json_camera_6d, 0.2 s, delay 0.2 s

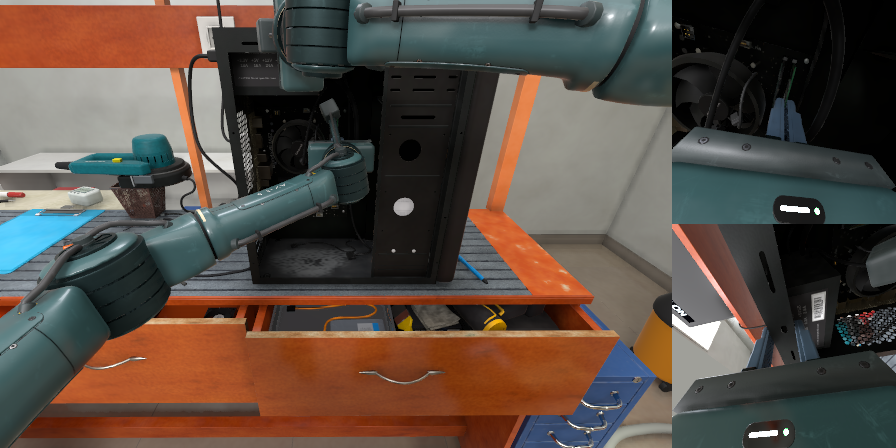R -70 -258 439, -29 -46 84, 0 88 48, 30. L 4 -162 633, -5 -46 89, 100 -3 4, 3. Base. Head 0 29. Camera 1360, 0 -88 -48
{"right": {"position": [-0.070, -0.258, 0.439], "rotation": [0.958, -0.136, 0.252, -0.001, 0.879, 0.477], "gripper": 0.030}, "left": {"position": [0.004, -0.162, 0.633], "rotation": [-0.006, -0.886, -0.463, 0.999, -0.028, 0.040], "gripper": 0.003}, "base": [0.000, 0.000, 0.000], "head": [0.001, 0.498]}

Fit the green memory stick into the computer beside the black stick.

{"right": {"position": [-0.070, -0.259, 0.438], "rotation": [0.958, -0.135, 0.255, -0.002, 0.879, 0.477], "gripper": 0.000}, "left": {"position": [0.002, -0.164, 0.632], "rotation": [0.012, -0.883, -0.470, 0.998, -0.018, 0.058], "gripper": 0.000}, "base": [0.000, 0.000, 0.000], "head": [0.001, 0.497]}
